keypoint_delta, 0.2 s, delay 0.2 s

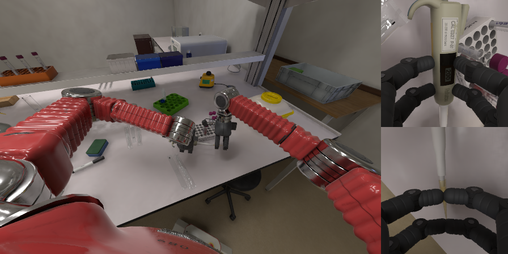R 142 483 369, 3 98 -18, 20 17 97, 0, tips 18 -7 130, 18 7 131, -18 6 129, -18 -5 129. L -9 472 388, 8 85 52, 14 -53 84, 18, tips 19 17 146, 18 -18 146, -18 -17 146, -18 17 146. Camera 1468, 0 69 72, 100 0 0

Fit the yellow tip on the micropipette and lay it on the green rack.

R485499502498501501498501501t500519484i500469473m500473477r500529475 L502499499499509488503493513t500468482i500545469m500545469r500455467
